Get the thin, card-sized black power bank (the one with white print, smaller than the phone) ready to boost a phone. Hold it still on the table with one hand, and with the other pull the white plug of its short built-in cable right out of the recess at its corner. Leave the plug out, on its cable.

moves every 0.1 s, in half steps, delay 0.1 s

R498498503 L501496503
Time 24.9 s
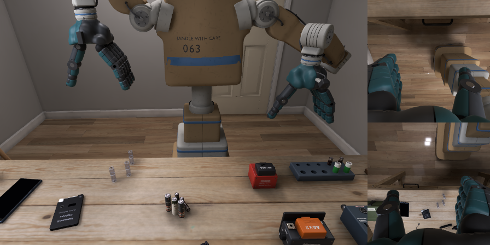C528 R429554431500600499600500499157t500404681i543593684m514593684r486593684l457593684e397449498 L603593438501600500400501501157t500597680i543407683m514407683r486407683l457407683e655558494

Rt500493495
Rt500508503
Rt500528509
Rt500528509
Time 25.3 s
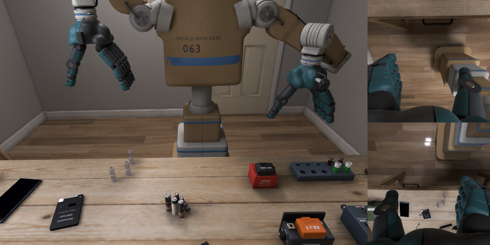C528 R428554431500600500600500499157t500404680i543593684m514593684r486593684l457593684e397449498 L603593438501600500400501501157t500597680i543407683m514407683r486407683l457407683e655558493

Rt500528508
Rt500529505
Rt500529503
Rt500529502
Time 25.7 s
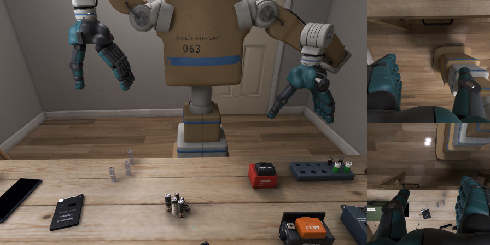C528 R428554431500600500600500499132t500435690i543593684m514593684r486593684l457593684e397449498 L603593438501600500400501501157t500597680i543407683m514407683r486407683l457407683e655558493

Rt500529500
Rt500529498
Rt500529496
Rt500528494
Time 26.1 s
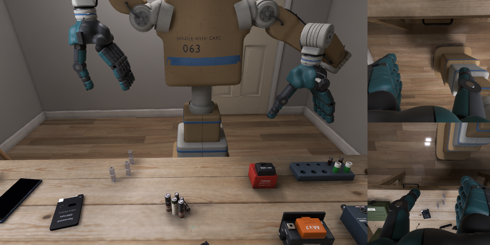C528 R428554431500600499600500499102t500466690i543593684m514593684r486593684l457593684e397449498 L603593438501600500400501501157t500597680i543407683m514407683r486407683l457407683e655558493

Rt500527492
Rt500527490
R498496506t500526489
R497494508t500525487
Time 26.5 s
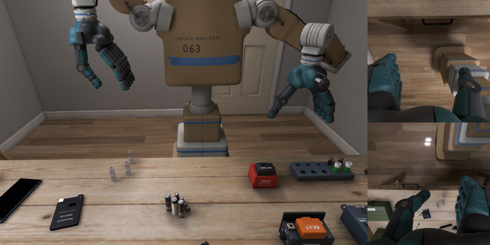C528 R428554431500600500600500499070t500497681i543593684m514593684r486593684l457593684e397449498 L603593438501600500400501501157t500597680i543407683m514407683r486407683l457407683e655558493

R497494508t500521487
Rt500516488
Rt500512489
Rt500509490
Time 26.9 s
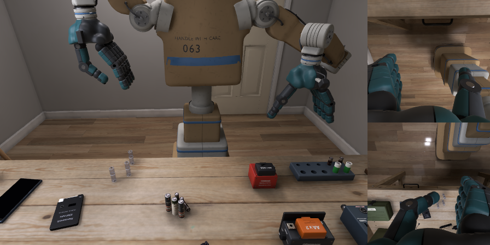C528 R428554432500600499600500499050t500517669i543593684m514593684r486593684l457593684e396451499 L603593438501600500400501501157t500597680i543407683m514407683r486407683l457407683e655558493

Rt500507491
Rt500506491
R494496501497500501500t500505491
R490492493496502499500t500504491
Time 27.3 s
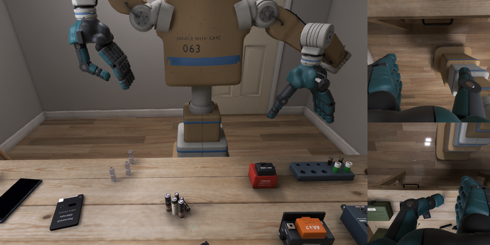C528 R428554431500600499600500499044t500524660i543593684m514593684r486593684l457593684e396451499 L603593438501600500400501501157t500597680i543407683m514407683r486407683l457407683e655558493

R486490485494502498500t500504491
R481488478491504499500t500504490
R479486471488504499500t500503490
R473484465488506499500
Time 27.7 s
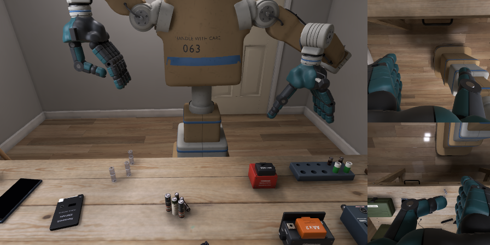C528 R425551426501600493600498496039t500528649i543593684m514593684r486593684l457593684e390457500 L603593438501600500400501501157t500597680i543407683m514407683r486407683l457407683e655558493

R467482460487508498500
R463480455484510499500
R456480451482510498500
R452480450482514498500
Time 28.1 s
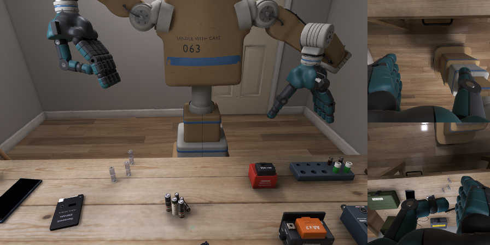C528 R418548416502599484599496490038t500530645i543593684m514593684r486593684l457593684e385463501 L603593438501600500400501501157t500597680i543407683m514407683r486407683l457407683e655558494

R449482448481516496500
R444486447481518496500e455588498
R440490446481520496500e459596489
R439496448482524495500e470590484
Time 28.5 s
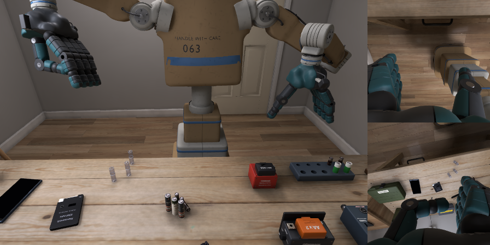C528 R407545403503595470597490479038t500530644i543593684m514593684r486593684l457593684e377478501 L603593438501600500400501501157t500597680i543407683m514407683r486407683l457407683e655558494

R437502450485526494500
R439510451486526493500
R444518451488528492500
R449528455491530492500
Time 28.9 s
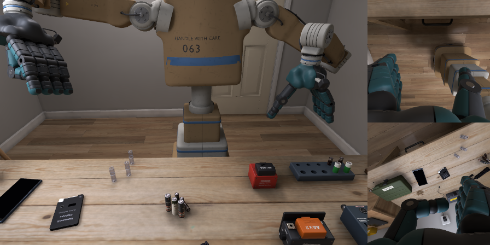C528 R394547391503592460591481463038t500530644i543593684m514593684r486593684l457593684e371497497 L603593438501600500400501501157t500597680i543407683m514407683r486407683l457407683e655558494

R456538455492530490500
R465546456495530489500
R475554459501528488500
R486560461504528488500
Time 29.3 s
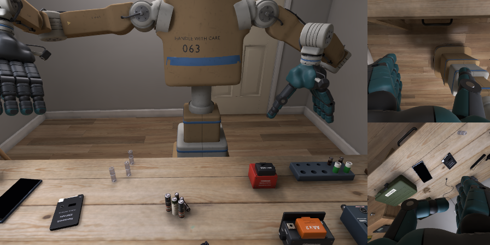C528 R384558379502590457577471443038t500530644i543593684m514593684r486593684l457593684e372524486 L603593438501600500400501501157t500597680i543407683m514407683r486407683l457407683e655557494

R496564463505526489500
R507566466507524490500
R517568468508524488500
R528568470510522490500
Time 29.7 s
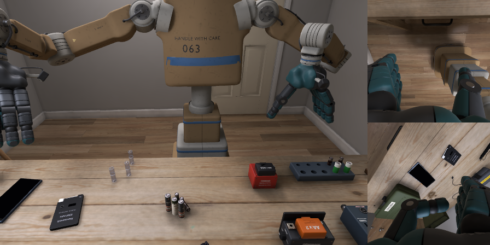C528 R384571372504592462563468430038t500530644i543593684m514593684r486593684l457593684e378537477 L603593438501600500400501501157t500597680i543407683m514407683r486407683l457407683e655557494

R536566476511518491500
R541560480513514492500
R544554482512514494500
R546548483511512495500
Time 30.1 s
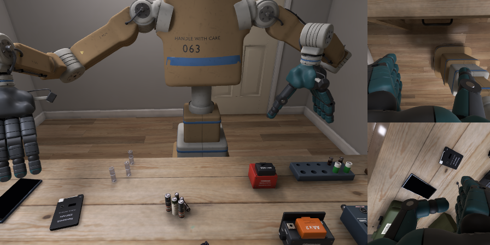C528 R391586366506595470551471419038t500530644i543593684m514593684r486593684l457593684e388550466 L603593438501600500400501501157t500597680i543407683m514407683r486407683l457407683e655557494

R544544489511510495500
R542536492511508495500
R538530494509506497500
R532522495507504497500
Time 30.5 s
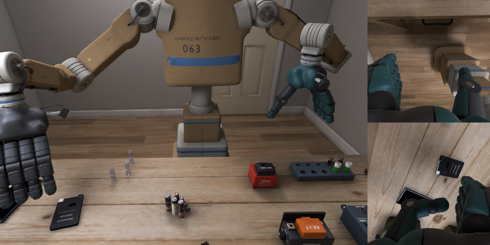C528 R401597363508597478544477413038t500530644i543593684m514593684r486593684l457593684e399559457 L603593438501600500400501501157t500597680i543407683m514407683r486407683l457407683e655557494

R526516498507502497500
R517510500504502498500
R510502500
hold
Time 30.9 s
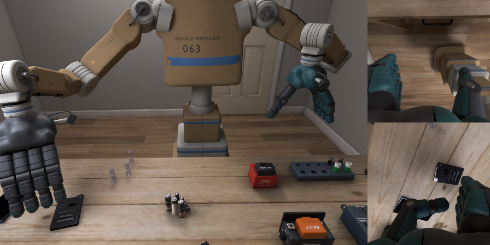C528 R405600363509598482542479412038t500530644i543593684m514593684r486593684l457593684e403560454 L603593438501600500400501501157t500597680i543407683m514407683r486407683l457407683e655557494

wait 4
R502496501
hold
hold
hold
R503504507
R506514509
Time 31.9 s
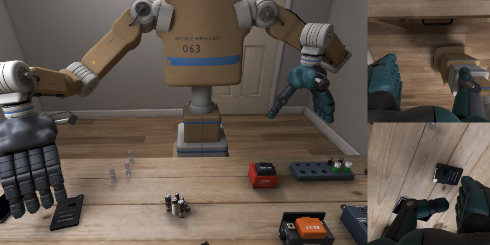C528 R406600362509598481542479412038t500530644i543593684m514593684r486593684l457593684e403560454 L603593438501600500400501501157t500597680i543407683m514407683r486407683l457407683e655557494

R508524513
R510530514
R507532515
R505528511
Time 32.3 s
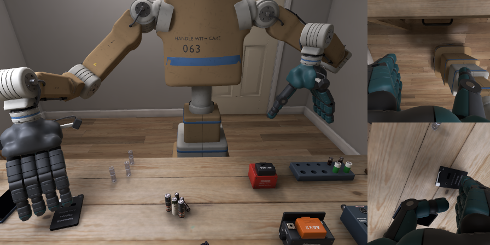C528 R408606365509598481542479412038t500530644i543593684m514593684r486593684l457593684e404565458 L603593438501600500400501501157t500597680i543407683m514407683r486407683l457407683e655557494

R503520507
R502512504
hold
hold
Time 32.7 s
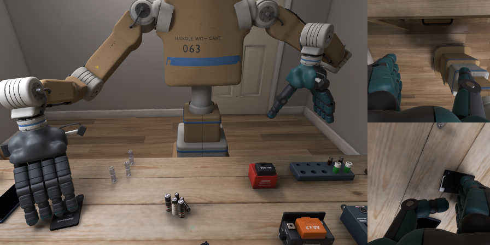C528 R408610366509598481542479412038t500530644i543593684m514593684r486593684l457593684e405567459 L603593438501600500400501501157t500597680i543407683m514407683r486407683l457407683e655557494

hold
R501500503
R501502503
R501506503
R499506502
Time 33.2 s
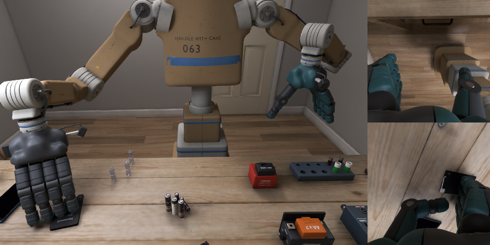C528 R408611366509598481542479412038t500530644i543593684m514593684r486593684l457593684e405567459 L603593438501600500400501501157t500597680i543407683m514407683r486407683l457407683e655557494

R503508502500498500500
R513506502502496501500
R528506502502490501500
R540504498503484502500
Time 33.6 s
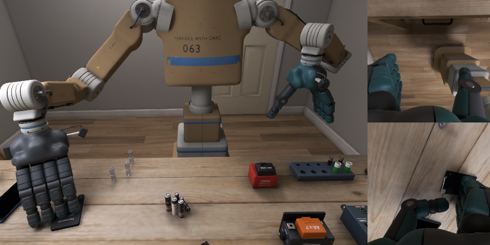C528 R409612365510598480543478412039t500530644i543594683m514594683r486594683l457594683e405567459 L603593438501600500400501501157t500597680i543407683m514407683r486407683l457407683e655557494

R546504497503478502500i500498501m500498501r500498501l500498501
R548506494503472502500i500497501m500497501r500497501l500497501
R548506494503468502500i500496502m500496502r500496502l500496502
R545504495502468504500i500495502m500495502r500495502l500495502
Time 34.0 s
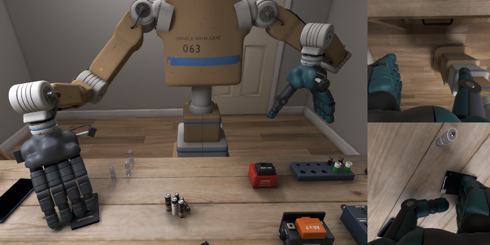C528 R419612364514597482558477422039t500530644i543594683m514594683r486594683l457594683e411570456 L603593438501600500400501501157t500597680i543407683m514407683r486407683l457407683e655558494

R541506494502468504500m500495502
R536506493505468503500
R533506494505468503500m500497501
R529506493504468505500i500499500m500499500r500499500l500499500
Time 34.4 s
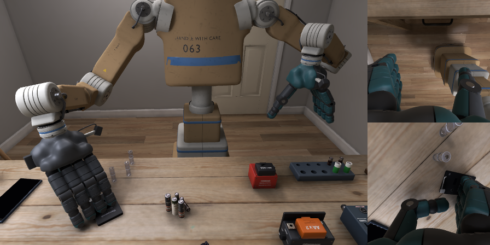C528 R427612362518597484572476435037t500530644i543592684m514592684r486592684l457592684e415570452 L603593438501600500400501501157t500597680i543407683m514407683r486407683l457407683e655558494

R529506493504468505500i500501500m500500499r500501500l500501500
R529506493503468507500i500502499m500502499r500502499l500502499
R529506493501468506500i500502499m500502499r500502499l500502499
R531506494501470506500i500502499m500502499r500502499l500502499
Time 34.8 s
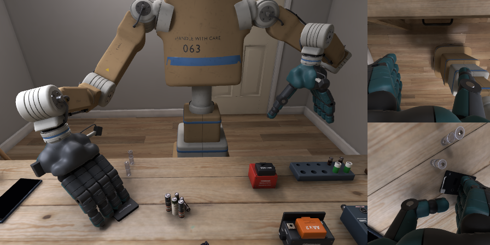C528 R434612359521597489587477456038t500530644i543594683m514594683r486594683l457594683e421568446 L603593438501600500400501501157t500597680i543407683m514407683r486407683l457407683e655557494

R529504496501470506500
R532504495501468506500i500498501m500498501r500498501l500498501
R532504495502468504500i500495503m500495503r500495503l500495503
R533504498502468504500i500493504m500493504r500493504l500493504
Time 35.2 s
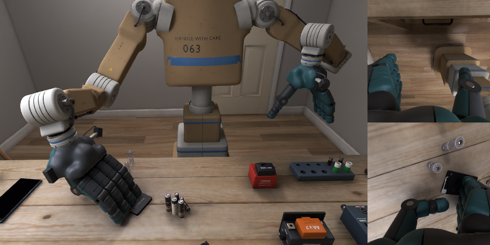C528 R439612358522597493594477474040t500530644i543596682m514596682r486596682l457596682e425567443 L603593438501600500400501501157t500597680i543407683m514407683r486407683l457407683e655557494

R533506498501470506500i500492504m500492504r500492504l500492504
R534508499498470506500i500492503m500492503r500493503l500493503
R533508501498470506500i500494502m500494502
R528508502500474507500i500499499m500499499r500499499l500499499
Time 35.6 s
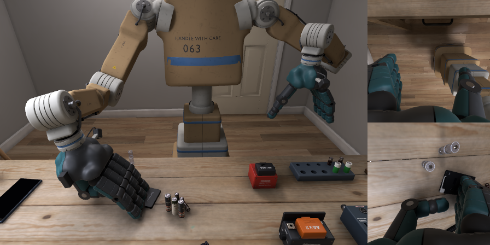C528 R447612356524597499597476496035t500530644i543591685m514591685r486591685l457591685e430565438 L603593438501600500400501501157t500597680i543407683m514407683r486407683l457407683e655557494

R519508504500482507500i500504497m500504497r500505497l500505497
R514508505500488507500i500506496m500506496r500506496l500506496
R509506504498492506500i500508496m500508496r500508496l500508496
Ri500506497m500506497r500506497l500506497
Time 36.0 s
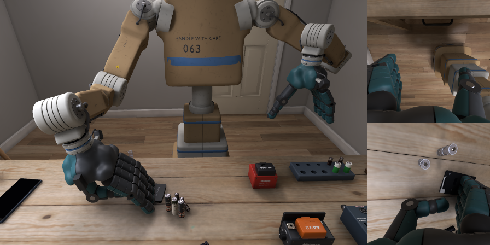C528 R451612356523597503597477510039t500530644i543595682m514595682r486595682l457595682e435564436 L603593438501600500400501501157t500597680i543407683m514407683r486407683l457407683e655557494

Ri500503499m500503499r500503499l500503499
Ri500496503m500496503r500496503l500496503
hold
Ri500494504m500494504r500494504l500494504
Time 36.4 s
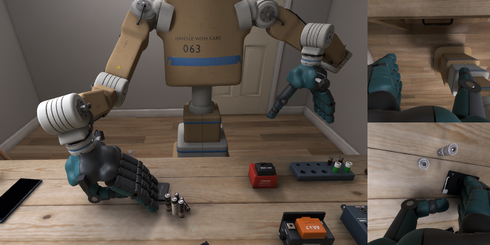C528 R452613356522598502597478511043t500530644i543598681m514598681r486598681l457598681e435564436 L603593438501600500400501501157t500597680i543407683m514407683r486407683l457407683e655557494

R498498503i500492504m500492504r500492504l500492504 L491498496498498503500t500494500i500506500m500506500r500506500l500506500
R496494502i500489505m500489505r500489505l500489505 L473498484496496509500t500489500i500511500m500511500r500511500l500511500
R494490501i500489504m500489504r500489504l500489504 L452498472492492519500t500488500i500512500m500512500r500512500l500512500
R493486503i500495501m500495501r500495501l500495501 L433498459490488525500t500490500i500511500m500511500r500511500l500511500
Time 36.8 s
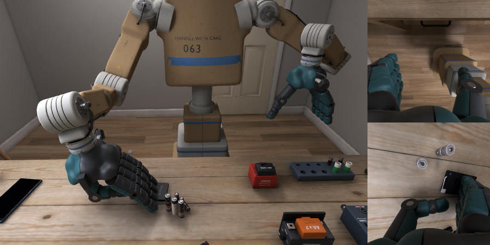C528 R452611356522597503597477511037t500530644i543593685m514593685r486593685l457593685e435564436 L601593437497600499400497500155t500592681i543412684m514412684r486412684l457412684e653560493

R495484504498502503500i500503498m500503498r500503498l500503498 L424496455491484530500t500490499i500511500m500511500r500511500l500511500
R496482502498504503500i500506496m500506496r500506496l500506496 L420494454493482532500t500490499i500511500m500511500r500511500l500511500
R499478502497504501500i500507497m500506497r500507497l500507497 L422490454494482530500t500490500i500511500m500511500r500511500l500511500
R496478502497504501500i500503499r500503499l500503499 L424490455497482529500t500489500i500511500m500511500r500511500l500511500
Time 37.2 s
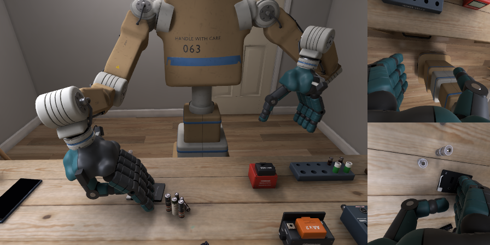C528 R451608356521598501597479510036t500530644i543591684m514591684r486591684l457591684e434564436 L583593425475596491404474488126t500579681i543427684m514427684r486427684l457427684e640574486

R494482501497504501500m500501500 L426490456497480529500t500489500i500511500m500511500r500511500l500511500
R494482501498504499500 L427490457500478529500t500489500i500511500m500511500r500511500l500511500
R494480501498504499500 L429488458502478528500t500489500i500511500m500511500r500511500l500511500
R496480499497506501500 L431486460505478528500t500489500i500511500m500511500r500511500l500511500
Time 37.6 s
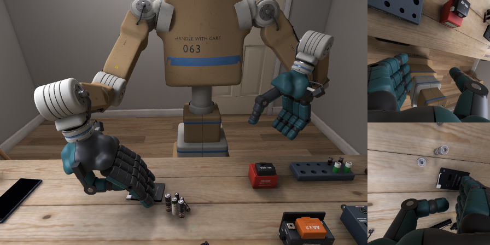C528 R451605355521598499598479507038t500530644i543594683m514594683r486594683l457594683e433564436 L568592416459590486413457476105t500569681i543438684m514438684r486438684l457438684e630582482

R496482499 L432486458507478529500t500489500i500504500m500504500r500504500l500504500
R496484499498504499500 L435488457510480528500t500490500i500505500m500505500r500505500l500505500
R495484497498506499500 L435488457511480527500t500495500
R495486497497506501500 L433488459513480526500t500499500i500502500m500502500r500502500l500502500
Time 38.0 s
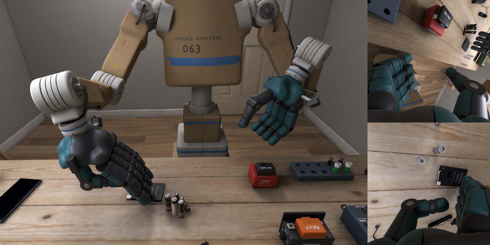C528 R450602355521598497598479504038t500530644i543593683m514593683r486593683l457593683e432563436 L553590407443581484429442460086t500558681i543447684m514447684r486447684l457447684e616589476

R494486498497506501500 L432488458515480525500t500499500
R494488498497506501500 L433490456517480524500t500489498i500504499m500504499r500504499l500504499
R494488498497504501500 L431488455519480522500t500499500i500501500m500501500r500501500l500501500
R497490498497504501500 L430490454520482524500t500495500i500503500m500503500r500503500l500503500
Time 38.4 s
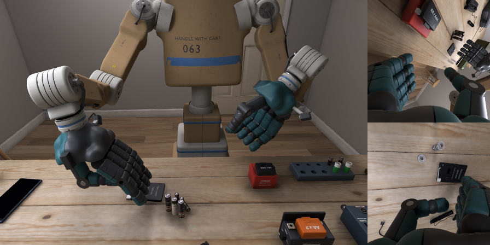C528 R448600354521598494598479500038t500530644i543593683m514593683r486593683l457593683e430562436 L538588397431571484448436443080t500555681i543449684m514449684r486449684l457449684e601592470

R498490499498506499500 L426490452521484522500t500502500i500499500m500499500r500499500l500499500
R497492501498506499500 L423490449522484520500
R496492499497504501500 L419492449522484520500
R497494501497504501500 L417494448524486519500
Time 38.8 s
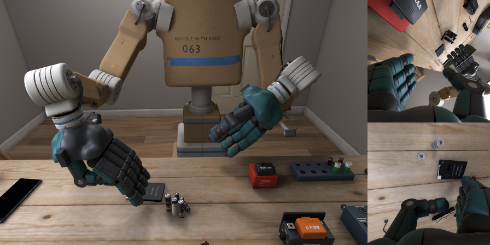C528 R447598353521597492598479496038t500530644i543593683m514593683r486593683l457593683e429562437 L521586386422562486466440428077t500553680i543450684m514450684r486450684l457450684e586592463

R498496499497506501500 L417494448525486517500
R499496502497506501500 L416494445524488514500
R499496502496504499500 L416494445524488511500
R499498502496504499500 L416494445522490510500
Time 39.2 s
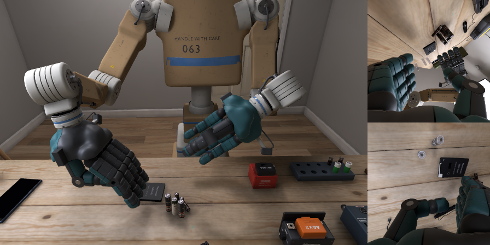C528 R446598352520597489598479493038t500530644i543593683m514593683r486593683l457593683e429563438 L502586374416554490480452415078t500554680i543450683m514450683r486450683l457450683e572587455

R499500504498506499500 L423496447520490506500
R501500506 L433498449515490503500
R499498504498504499500 L447498457511490502500
R502498504 L468498468507492500500
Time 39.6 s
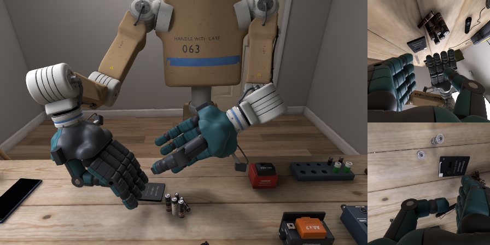C528 R446599352520597486597479490038t500530644i543593683m514593683r486593683l457593683e428564439 L484586362414550493488465407078t500554680i543450683m514450683r486450683l457450683e563577444

R502498504 L485496483
R503496502499500502500
hold
L503496502
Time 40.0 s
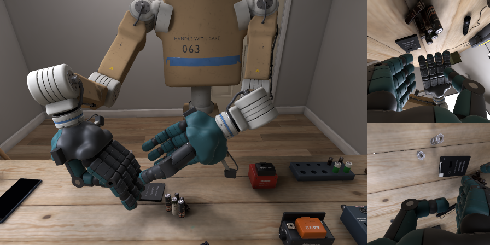C528 R446599352520597485597479489038t500530644i543593683m514593683r486593683l457593683e428565440 L479586357414551492490469406078t500554680i543450683m514450683r486450683l457450683e560573441

hold
hold
hold
L504492505
R503494502
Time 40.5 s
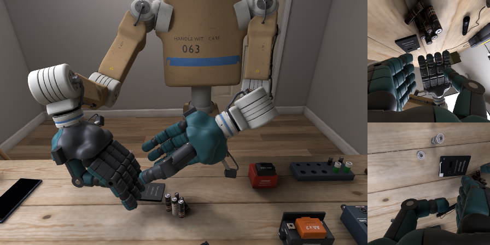C528 R446599352520597485597479489038t500530644i543593683m514593683r486593683l457593683e428565440 L479586357414551491491468406078t500554680i543450683m514450683r486450683l457450683e560573441

hold
hold
L503496502
Ri500500499m500500499r500500499l500500499
Ri500499499m500499499r500499499l500499499
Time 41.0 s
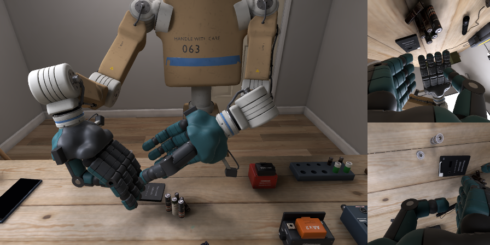C528 R446599352520597485597479489038t500530644i543593683m514593683r486593683l457593683e428565440 L480586357414551491491468406078t500554680i543450683m514450683r486450683l457450683e560573441

R502496504i500492502m500492502r500492502l500492502
Ri500489503m500489503r500489503l500489503
Ri500488503m500488503r500488503l500488503
Ri500491502m500491502r500491502l500491502
